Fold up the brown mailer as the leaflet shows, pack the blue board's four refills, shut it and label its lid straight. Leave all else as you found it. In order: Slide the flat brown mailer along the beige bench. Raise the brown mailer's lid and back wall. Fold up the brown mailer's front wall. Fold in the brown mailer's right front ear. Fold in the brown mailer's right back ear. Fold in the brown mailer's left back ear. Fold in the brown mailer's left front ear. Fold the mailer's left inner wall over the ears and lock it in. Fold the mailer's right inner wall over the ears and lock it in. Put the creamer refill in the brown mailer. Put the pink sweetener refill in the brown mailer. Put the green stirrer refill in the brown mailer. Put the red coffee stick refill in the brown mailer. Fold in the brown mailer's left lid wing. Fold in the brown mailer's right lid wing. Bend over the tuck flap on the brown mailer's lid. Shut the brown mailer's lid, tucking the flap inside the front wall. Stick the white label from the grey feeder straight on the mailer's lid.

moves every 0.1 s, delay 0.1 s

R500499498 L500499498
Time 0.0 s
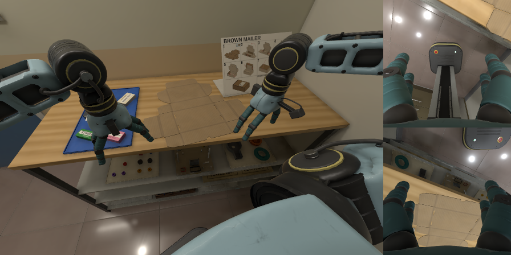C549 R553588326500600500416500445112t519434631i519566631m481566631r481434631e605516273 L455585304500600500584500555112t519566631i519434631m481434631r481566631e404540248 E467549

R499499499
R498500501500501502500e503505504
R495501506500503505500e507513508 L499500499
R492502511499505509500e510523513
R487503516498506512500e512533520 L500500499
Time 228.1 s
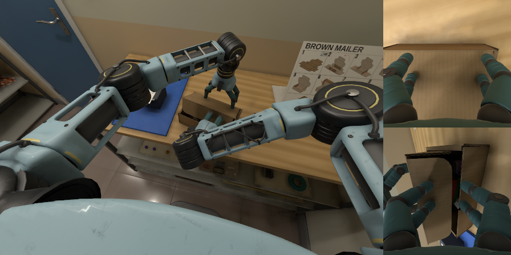C558 R522615322539558572472582449041t519471631i519528631m481528631r481472631e571554288 L532614356505599509588500452104t518560631i519440631m481439631r481561630e463561313 E514557

R501512501 L499505496
R500513500496500502500 L498505496
R500512499r500497501 L498505496r500498501
R500512499 L498505497m500502500
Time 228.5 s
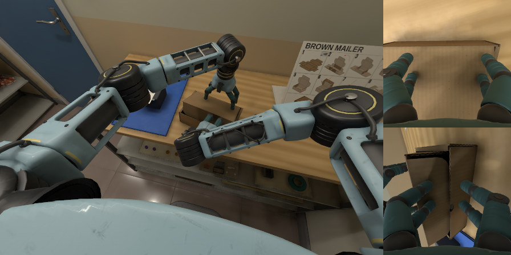C558 R521619322538563568470578445041t519471631i519528631m481528631r481472631e571556287 L532615356505599509588500452104t518560631i519440631m481439631r481561631e462562313 E514557

R500511498499500501500 L499505497
R500510498t500497500 L499504497r500497501
R499507497 L499504497
R498505494 L499504497
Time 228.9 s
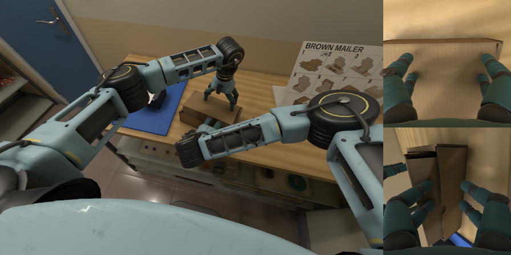C558 R521623321537564567469577444042t519470631i519528631m481528631r481472631e571558287 L531616355505599509588500452104t518560631i519440631m481440631r481561631e461562313 E514557

R495502489 L499504496500500501500r500497501
R492499484t500501500r500501500 L498504495499500501500
R492496481t500505499i500493499m500493499r500508498 L498505495m500501501r500497501
R496494481t500505500i500497500m500497500r500505499 L497505495498501502500
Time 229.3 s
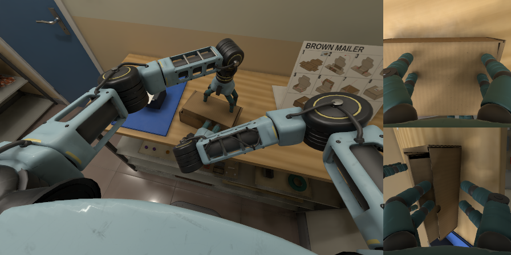C558 R519624317537564567469576444044t519468631i519528631m481528631r481470632e569560287 L531617354505600508588500452104t518560631i519440631m481440631r481561631e461563313 E514557

R504490481t500505500e502490501 L497506495498501502500r500497501
R513487481t500505499i500494499m500494499r500507499e506480501 L497506495497500502500
R519484481t500512496i500480494m500480494r500520494e510471501 L498506495497500502500
R522483481t500505500i500496500m500496500r500504500e512470500 L498506495
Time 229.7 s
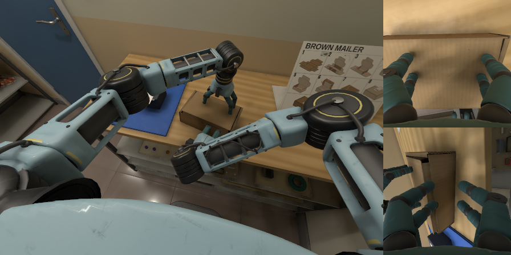C558 R520621311537564567469577444033t519475631i519524631m481524631r481476631e569557287 L530619353503600506587500452104t518560631i519440631m481440632r481560631e461564312 E514557

R522482481e511470498 L498506495498500502500m500500499
R522483482t500499501i500501501m500501501r500499501e511469497 L498505496498500501500r500499500
R518485484t500498500i500503501m500503501r500497501e510471497 L498504497
R515489488t500503499i500496499m500496499r500504499e508477497 L498503498
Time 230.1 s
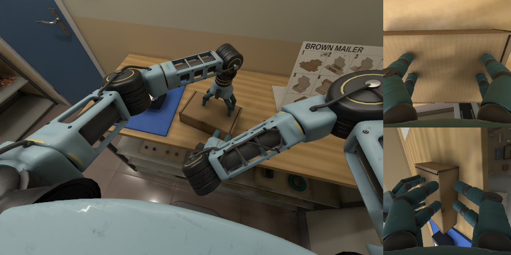C558 R528616304536564567469577444022t519480631i519518630m481518630r481482630e573547287 L530621351501600502588500452104t518560631i519440631m481440631r481559632e462564312 E514557

R508493492t500506499i500491498m500491498r500509498 L499503498500500501500m500500501
Rt500507498i500489496m500489496r500511496
R501499499t500498502i500505502m500505502r500495502 Lr500500501
Rt500495502 Lr500501500
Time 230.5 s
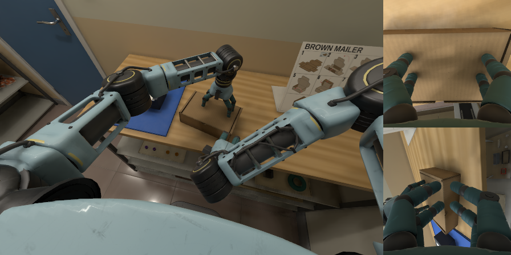C558 R532613301537564567468576444010t519485629i519510628m481510628r481489628e575541286 L529622351501600502588500452105t519560631i519440631m481440631r481559631e462565312 E514557

hold
hold
Ri500502500m500502500r500498500
hold
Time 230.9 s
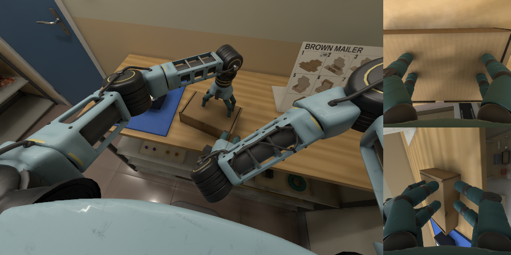C558 R532613302537564567469576444023t519480631i519519631m481519631r481481631e575541286 L530622351501600502588500452105t519560631i519440631m481440631r481559631e463565312 E514557

hold
L499500499
L499497499
L498491499r500501499
L496484500
L492475502
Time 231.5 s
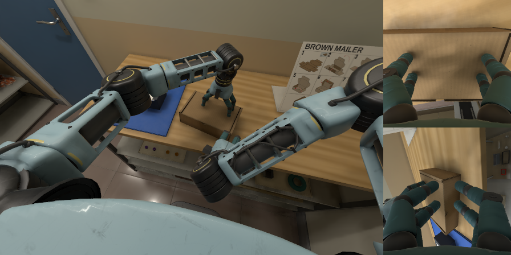C558 R532613301537565567469576444023t519480631i519519631m481519631r481481631e575541286 L529620351501600502587500452104t519560631i519440631m481440631r481560631e462564312 E514557

L489471504
L489473505
L491479504
L495487502
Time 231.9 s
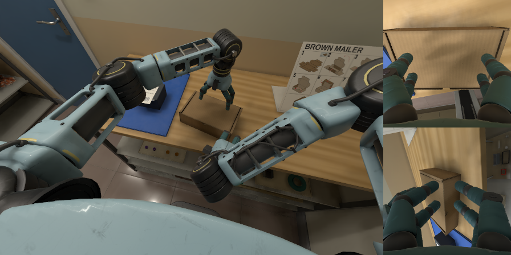C558 R532613301537564567469576444023t519480631i519519631m481519631r481481631e575541286 L526611353501600502588500452104t518560631i519440631m481440631r481560631e459560314 E514557

L498494500
hold
hold
R503495505497500502500t500501500i500499500m500499500r500501500 L493501498501496499500t500496500i500504500m500504500r500495501
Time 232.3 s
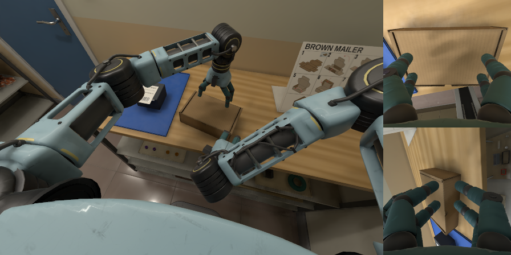C558 R532613301537564567469576444023t519480631i519519631m481519631r481481631e575541286 L525609353501600502588500452104t518560631i519440631m481440631r481560631e458559314 E514557

R508491512492500504500t500505499i500493498m500493498r500507498 L484502498503491498500t500495500i500505500r500494501
R514485523485500508500t500504500i500496500m500496500r500504500 L471504497507482496500t500495500i500505500r500494500
R519482532480499510500t500506498i500491497m500491497r500509497 L461506496509475494500t500491500i500510500m500509500r500490500e445515500
R523485540478499513500t500503500i500498501m500498501r500502501 L452507495511470493500t500495500i500505500m500509500r500496500
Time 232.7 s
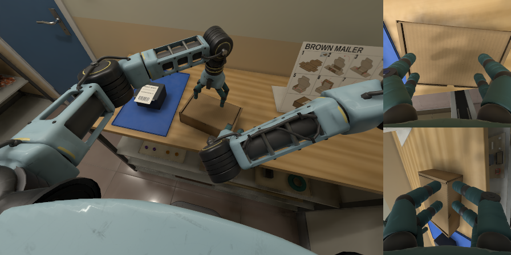C558 R535610307533574558464567435015t519484631i519515630m481515630r481485630e583538283 L518610353503600508594500465093t519555631i519445631m481444632r481554631e451561315 E514557

R525492545477499514500t500505499i500493498m500493498r500507498 L448508495511467492500t500491500i500510500m500510500r500491500
R526499547476499514500t500502501i500500501m500500501r500500501 L446508495511466491500t500496500i500505500m500508499r500495500
R526504548476499514500t500504499i500493498m500493498r500507498 L446509494510466489500t500491500i500510500m500508500r500490500
R526506548476499514500t500501501i500500502m500500502r500500502 L445509495510467487500t500498500i500504500m500502500r500496500
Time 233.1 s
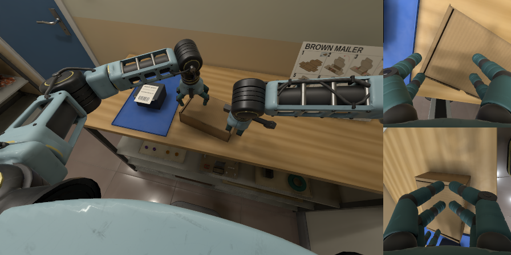C558 R544608323519593533456538419006t519489630i519510630m481510630r481490630e600537274 L500613352508597524600491504076t519546631i519454631m481455631r481546631e428566312 E514557

R525507546478499513500t500505498i500492497m500492497r500508497 L445509495510467485500t500494500i500510500m500508500r500491500
R520506536482499511500t500498501i500503501m500503501r500497501 L446509495510468484500i500505500m500504500r500495500
R514505525487499508500t500499501i500503501m500503501r500497501 L447509494510468484500t500490500i500510500m500509500r500490500
R508502513493499504500i500504502m500503502r500497502 L447508494509469483500t500499500i500502500m500502500r500498500
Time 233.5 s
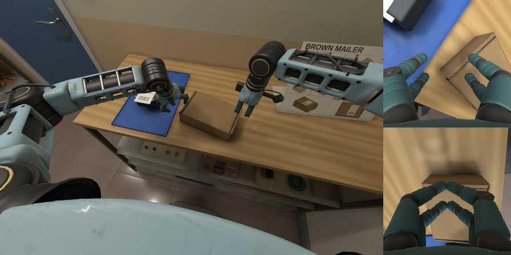C558 R552610338503600507453508412001t519490630i519508629m481508629r481492629e599543275 L481616351513590541587470540061t519539631i519462631m481461631r481538631e406568300 E514557

L446509494508470481500t500495499i500508499m500508499r500492499
L446508495508471479500t500490500i500505500m500509500r500491500
L447509495508472478500t500488500i500510500m500512500r500488500
R500500498500500500500 L449508495508473478500t500499500i500503500m500502500r500498500
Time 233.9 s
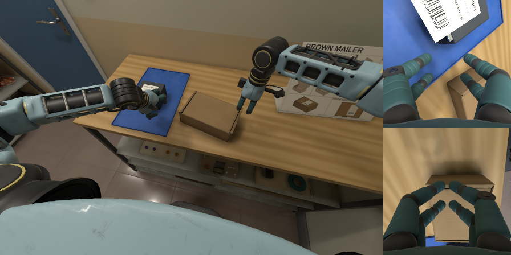C558 R553610340501600502454503411005t519490631i519511631m481510631r481490631e597545277 L462619350515582555556447563044t519530631i519469631m481470631r481529631e389564284 E514557

L453508495508475479500t500496499i500510498m500508498r500492498
L463506496506481483500t500498500i500501500m500502500r500498500
L475504496504487488500t500494499i500505499m500507499r500493499
L486502497502493494500t500497501i500501501m500501501r500499501
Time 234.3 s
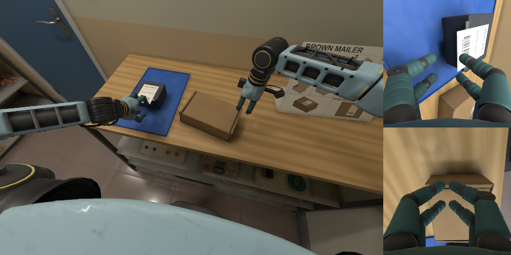C558 R553610340501600502454502411005t519490631i519511631m481510631r481490631e597545277 L446621349517572567523431569033t519525631i519476630m481476631r481523630e381554269 E514557

Lt500498500i500504500m500503500r500497500
Lt500501500i500499500m500499500r500501500
L501500499500499500500t500499500i500500501r500501500
Lt500499500m500499500
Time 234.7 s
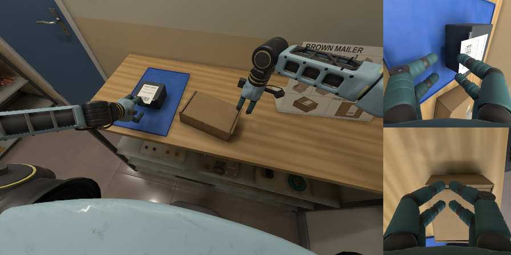C558 R553611340501600502454502411005t519490631i519511631m481510631r481490631e597545277 L443622348517571569517429569029t519523631i519478631m481478631r481521631e380551267 E514557

L501499499t500499500
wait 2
R502500499 L501499499
L501499500
hold
